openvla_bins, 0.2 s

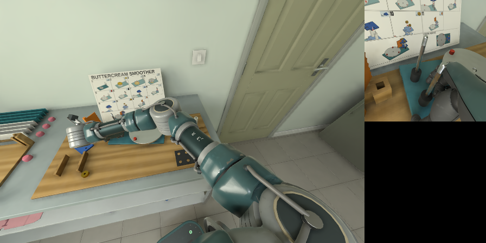R -358 69 650, -28 45 85, 62 -58 52, 44, tips 16 8 120, 15 89 123, 6 44 72, -10 41 62, -22 39 56. Base. Head -29 46. Camera 551, 0 -69 -72

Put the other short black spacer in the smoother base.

128 128 128 128 128 128 168 128 121 128 128 133 128 128 128 128 128 128 129 129 128 129 128 128 128 128 128
